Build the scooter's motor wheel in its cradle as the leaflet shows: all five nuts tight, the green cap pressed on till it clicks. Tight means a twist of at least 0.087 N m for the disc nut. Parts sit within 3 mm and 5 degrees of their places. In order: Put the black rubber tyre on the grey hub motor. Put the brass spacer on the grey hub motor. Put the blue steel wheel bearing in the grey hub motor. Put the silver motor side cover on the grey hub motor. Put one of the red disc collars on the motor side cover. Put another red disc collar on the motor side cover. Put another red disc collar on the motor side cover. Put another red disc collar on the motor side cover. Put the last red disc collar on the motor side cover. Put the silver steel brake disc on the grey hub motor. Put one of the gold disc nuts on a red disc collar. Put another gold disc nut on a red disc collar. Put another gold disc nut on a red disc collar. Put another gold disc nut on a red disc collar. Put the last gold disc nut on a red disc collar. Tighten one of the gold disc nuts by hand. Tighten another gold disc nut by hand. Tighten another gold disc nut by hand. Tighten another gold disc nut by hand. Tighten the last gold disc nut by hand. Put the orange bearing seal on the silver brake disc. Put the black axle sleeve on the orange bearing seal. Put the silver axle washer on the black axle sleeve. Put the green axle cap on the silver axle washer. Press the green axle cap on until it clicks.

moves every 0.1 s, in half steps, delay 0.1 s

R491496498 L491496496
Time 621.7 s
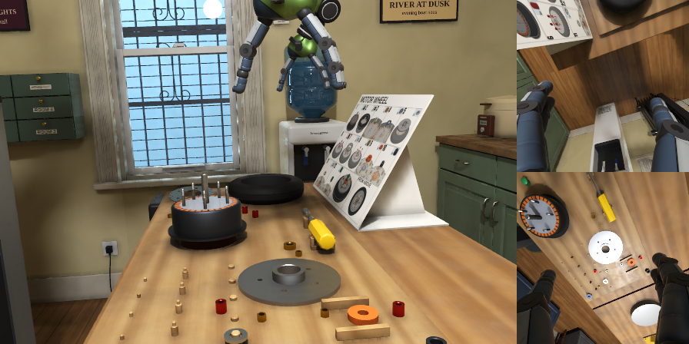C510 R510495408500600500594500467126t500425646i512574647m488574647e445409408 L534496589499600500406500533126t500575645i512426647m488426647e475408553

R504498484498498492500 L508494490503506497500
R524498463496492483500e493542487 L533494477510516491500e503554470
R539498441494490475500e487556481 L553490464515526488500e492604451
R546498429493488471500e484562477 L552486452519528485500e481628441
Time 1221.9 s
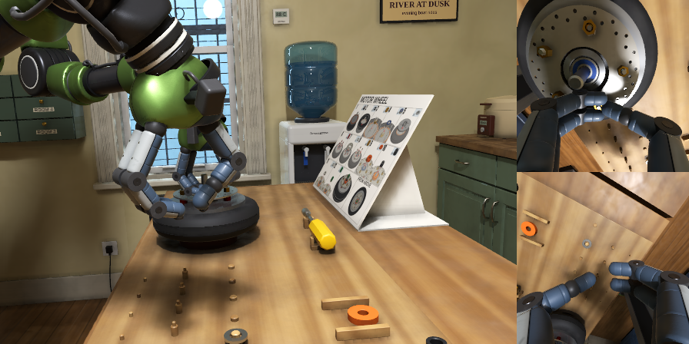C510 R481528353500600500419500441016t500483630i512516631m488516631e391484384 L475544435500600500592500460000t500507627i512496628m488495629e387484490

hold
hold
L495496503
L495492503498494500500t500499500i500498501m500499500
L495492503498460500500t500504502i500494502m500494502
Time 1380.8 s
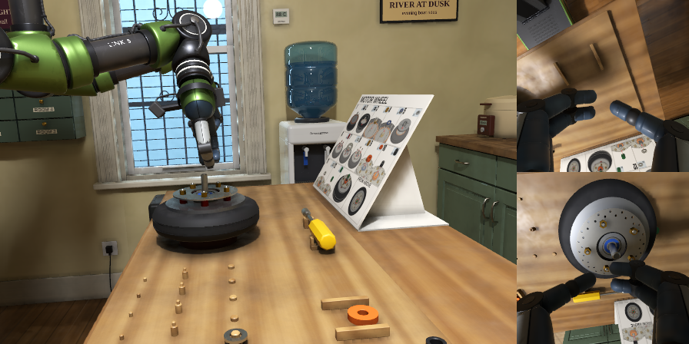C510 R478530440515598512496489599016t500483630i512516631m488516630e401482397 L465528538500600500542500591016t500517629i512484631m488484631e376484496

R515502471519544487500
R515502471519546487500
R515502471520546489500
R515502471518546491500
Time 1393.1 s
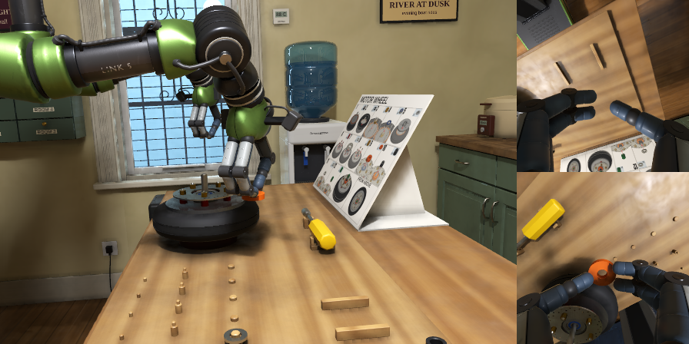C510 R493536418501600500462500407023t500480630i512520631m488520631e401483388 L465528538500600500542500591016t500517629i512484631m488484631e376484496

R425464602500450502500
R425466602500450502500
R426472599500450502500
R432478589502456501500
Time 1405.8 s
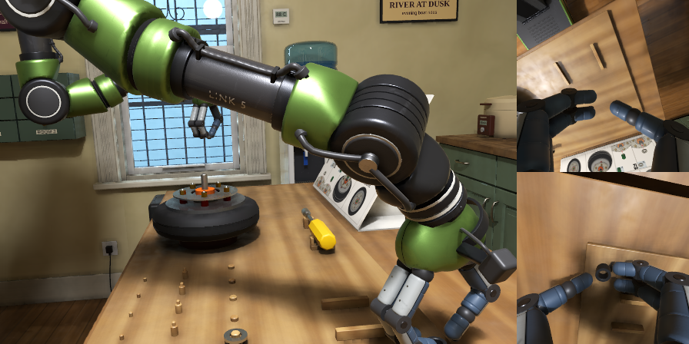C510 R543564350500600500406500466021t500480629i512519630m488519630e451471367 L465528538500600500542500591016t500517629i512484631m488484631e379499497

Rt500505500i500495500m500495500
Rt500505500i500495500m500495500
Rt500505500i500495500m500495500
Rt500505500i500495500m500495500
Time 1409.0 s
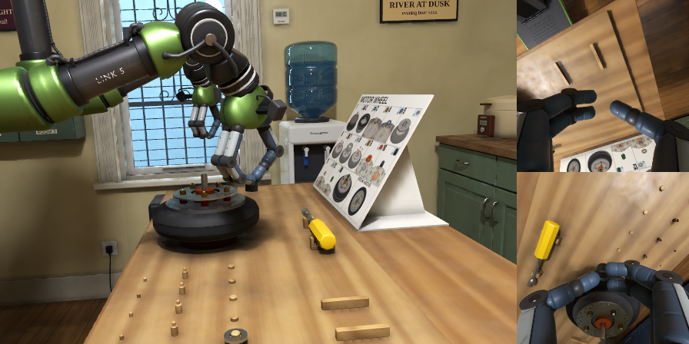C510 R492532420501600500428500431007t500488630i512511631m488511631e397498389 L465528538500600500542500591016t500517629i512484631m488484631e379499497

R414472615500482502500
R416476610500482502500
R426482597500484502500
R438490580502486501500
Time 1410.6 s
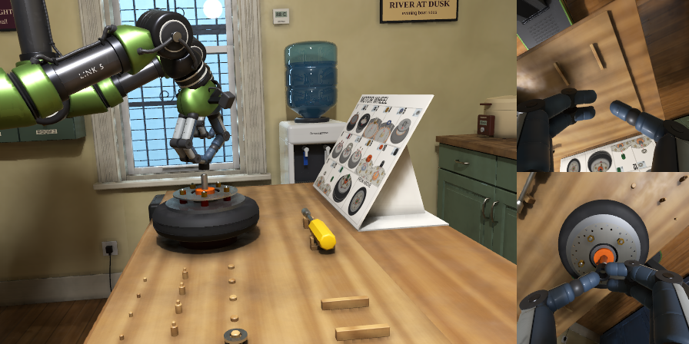C510 R473530446500600500438500421007t500488630i512511631m488511631e392499389 L465528538500600500542500591016t500517629i512484631m488484631e380499497

R500498498
hold
hold
R497502497500498498500
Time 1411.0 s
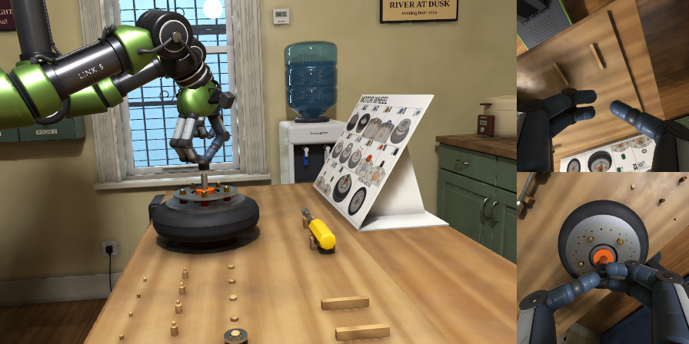C510 R473530446500600500438500421007t500488629i512512631m488512631e392499389 L465528538500600500542500591016t500517629i512484631m488484631e380499497

R497506497
R497510497
R498510499
R498510499
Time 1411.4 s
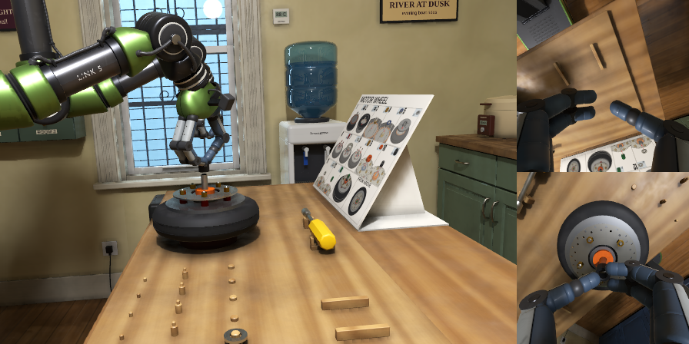C510 R473531446500600500439500421007t500488629i512512631m488512631e391499389 L465528538500600500542500591016t500517629i512484631m488484631e380499497

R498510499
hold
hold
hold
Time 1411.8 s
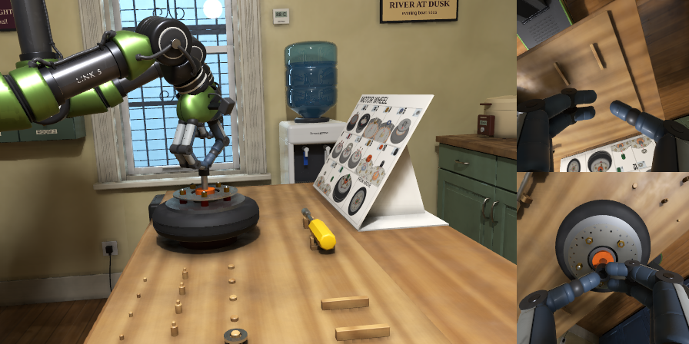C510 R473532446500600500439500421007t500488629i512512631m488512631e391499388 L465528538500600500542500591016t500517629i512484631m488484631e380499497

hold
hold
R498510499
R498520499
R498528499
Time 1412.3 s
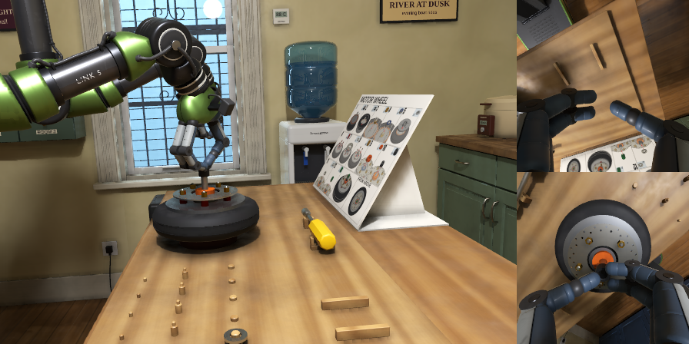C510 R473534446500600500439500421007t500488629i512512631m488512631e390499388 L465528538500600500542500591016t500517629i512484631m488484631e380499497

R500530498
R500526498
R500518498
Rt500503499i500497498
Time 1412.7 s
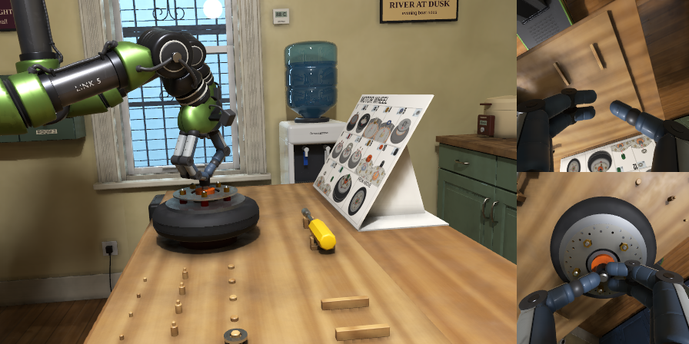C510 R473538446501600500439501421007t500488628i512512631m488513631e390499388 L465528538500600500542500591016t500517629i512484631m488484631e380499497

R497510497
hold
R497506497
hold
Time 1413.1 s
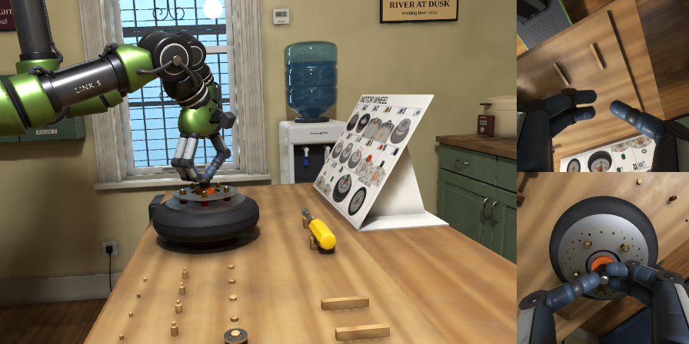C510 R473538446501600500439500421007t500488628i512512631m488513632e390499388 L465528538500600500542500591016t500517629i512484631m488484631e380499497

hold
Rt500501500i500498499m500498499
Rt500500499i500499500m500499500
Rt500498500i500502500m500502500
Rt500497500i500503500m500503500
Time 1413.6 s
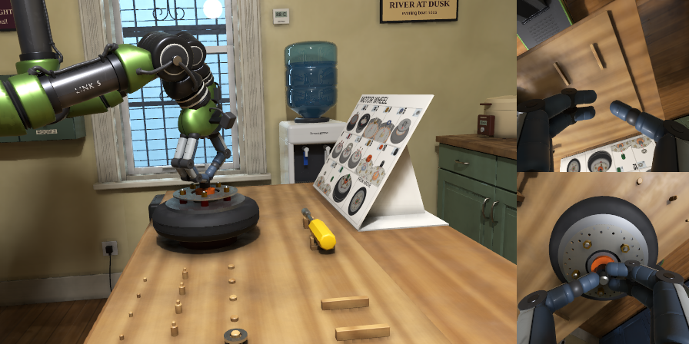C510 R473539446500600500439500421008t500487628i512512631m488513632e390499388 L465528538500600500542500591016t500517629i512484631m488484631e380499497

Rt500496500i500505500m500505500
Rt500492501i500509500m500508500
Rt500492501
Rm500504499
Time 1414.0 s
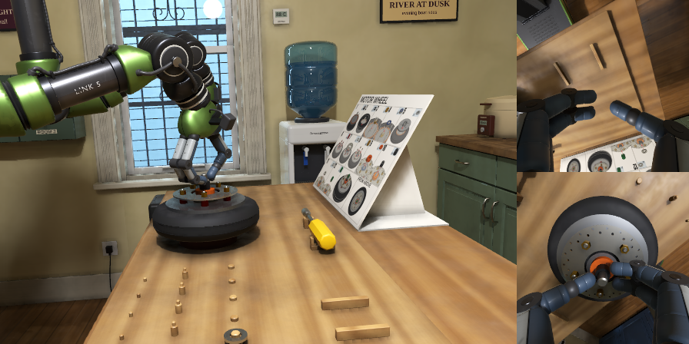C510 R473539446500600500439500421024t500479629i512520631m488521632e389499388 L465528538500600500542500591016t500517629i512484631m488484631e380499497

hold
hold
R498486499
R498464499
R503452479
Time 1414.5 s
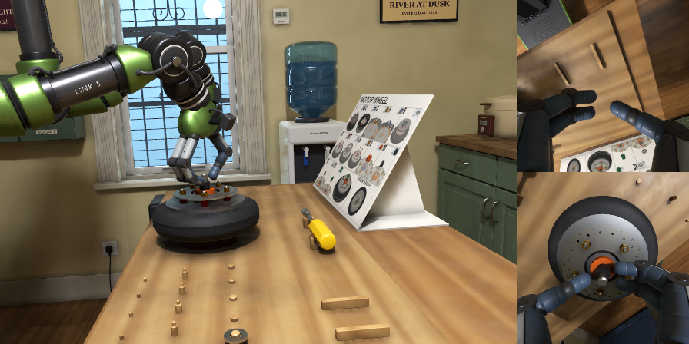C510 R473538446500600500439500421028t500477629i512522631m488522631e390499388 L465528538500600500542500591016t500517629i512484631m488484631e380499497

R512454441
R518472401500498500500
R523494372
R527510361
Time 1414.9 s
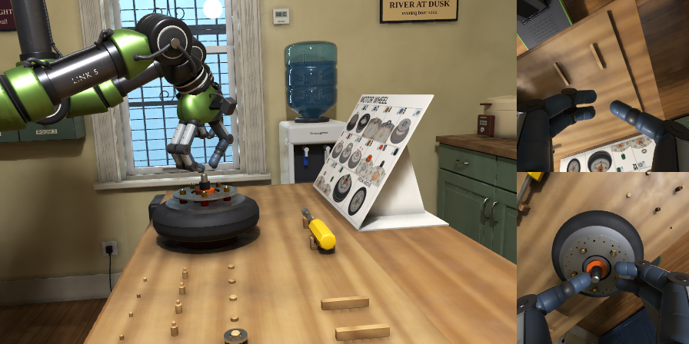C510 R475532436501600500439501420028t500477629i512522631m488522631e388499387 L465528538500600500542500591016t500517629i512484631m488484631e380499497

R528520357498498500500
R528526357
R528530357498498500500
R528532359
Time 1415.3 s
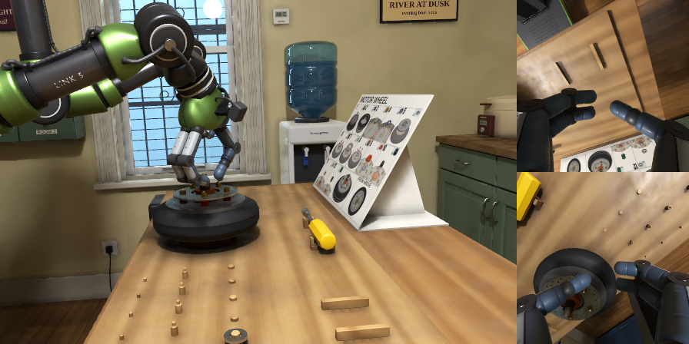C510 R480535413500600500440500420028t500477629i512522631m488522631e386499386 L465528538500600500542500591016t500517629i512484631m488484631e380499497

R528534359500498498500
R526536359
R526538359498496500500
R527540361
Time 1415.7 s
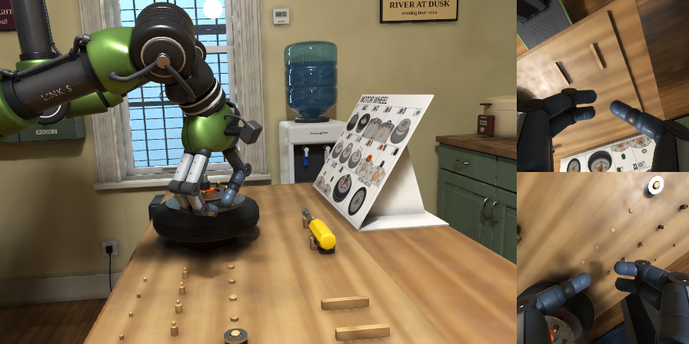C510 R485541390501600501441501419028t500477629i512522631m488522631e390499385 L465528538500600500542500591016t500517629i512484631m488484631e380499497

R527542361
R525544372
R521544387500498498500
R515540414
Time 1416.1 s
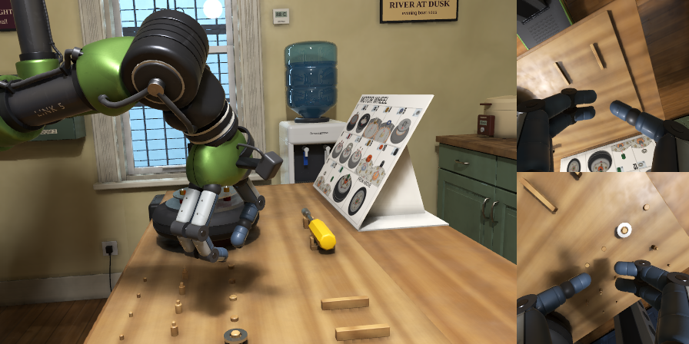C510 R489548368500600501442500418028t500477629i512522631m488522631e399498381 L465528538500600500542500591016t500517629i512484631m488484631e380499497

R510534440
R506524466
R500514484
R499504494498500500500
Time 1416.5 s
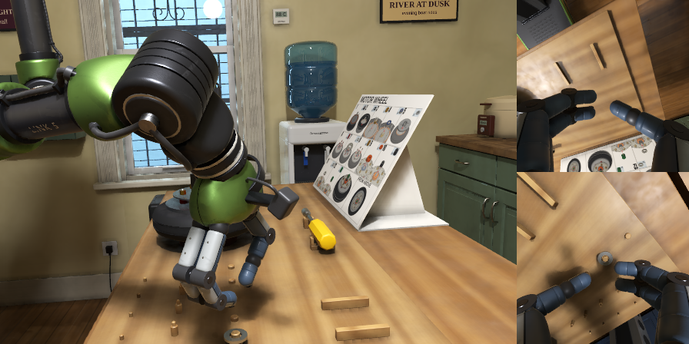C510 R491554358500600501443501418028t500477629i512522631m488522631e402498379 L465528538500600500542500591016t500517629i512484631m488484631e379499497

R498500499
hold
hold
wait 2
R499498502
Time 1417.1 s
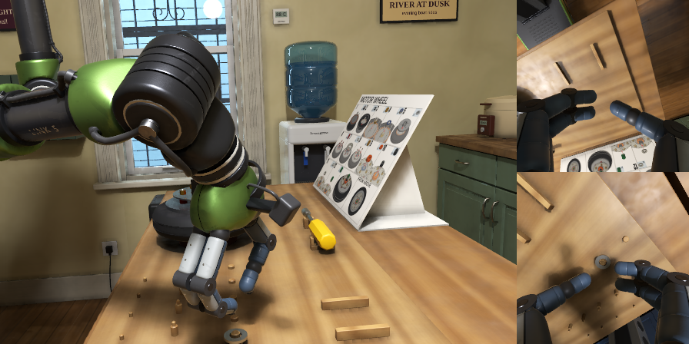C510 R491554358500600500443500418028t500477629i512522631m488522631e402497379 L465528538500600500542500591016t500517629i512484631m488484631e379499497

hold
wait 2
R498520500t500496500i500504500m500504500
R496540499
R496552499
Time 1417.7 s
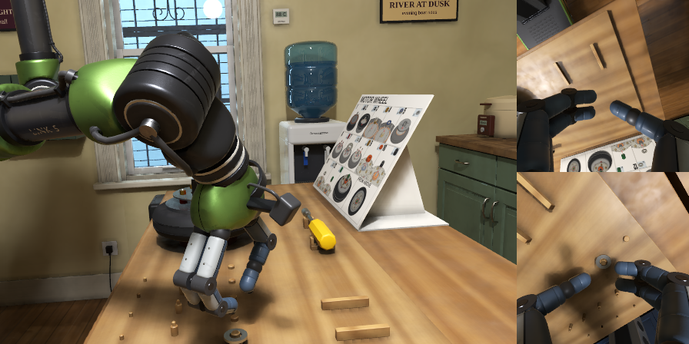C510 R491555358500600500443500418032t500475629i512524631m488524631e402497379 L465528538500600500542500591016t500517629i512484631m488484631e379499497

R496548499
R498538500
R498528500
hold
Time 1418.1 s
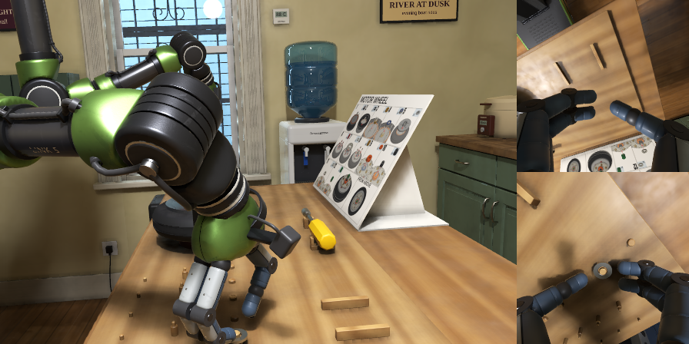C510 R491563358500600500443500418036t500473629i512526631m488526631e403497379 L465528538500600500542500591016t500517629i512484631m488484631e379499497

hold
hold
hold
Rt500505500i500494500m500495500
R496500499
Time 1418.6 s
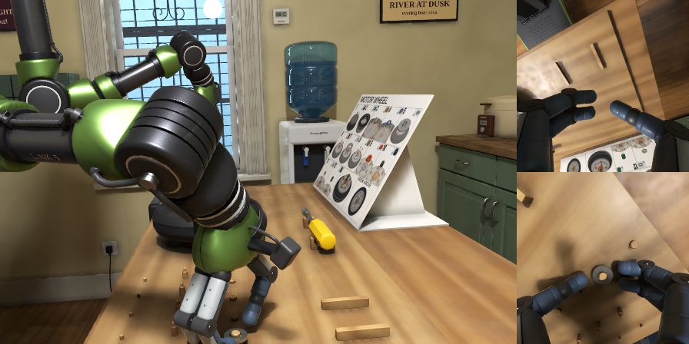C510 R491565358500600500443500418034t500474629i512525631m488525631e403497379 L465528538500600500542500591016t500517629i512484631m488484631e379499497

Rt500505500i500494500m500495500
Rt500505500i500494500m500495500
Rt500505500i500494500m500495500
Rt500505500i500494500m500495500
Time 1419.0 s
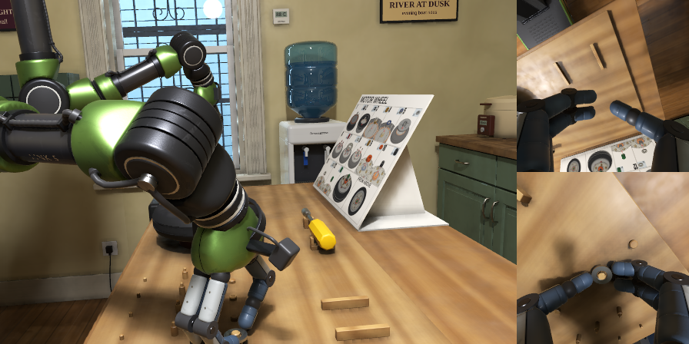C510 R491565358500600500443500418020t500481629i512517631m488518631e402497379 L465528538500600500542500591016t500517629i512484631m488484631e379499497

Rt500501500i500494500m500495500
Rt500499500i500494500m500495500
Ri500499499m500495500
Rt500501500i500498499m500499500
